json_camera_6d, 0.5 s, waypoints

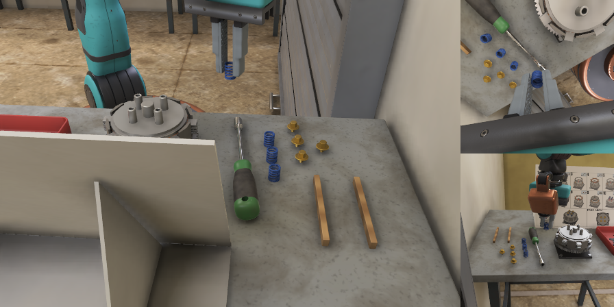R 0 -127 589, 0 79 61, -90 -26 35, 16. Camera 391, 0 -79 -61
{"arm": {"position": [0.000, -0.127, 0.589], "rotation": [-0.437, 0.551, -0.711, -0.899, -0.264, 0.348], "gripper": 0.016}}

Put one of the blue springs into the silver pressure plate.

{"arm": {"position": [-0.122, -0.093, 0.546], "rotation": [-0.528, 0.515, -0.675, -0.849, -0.326, 0.415], "gripper": 0.000}}
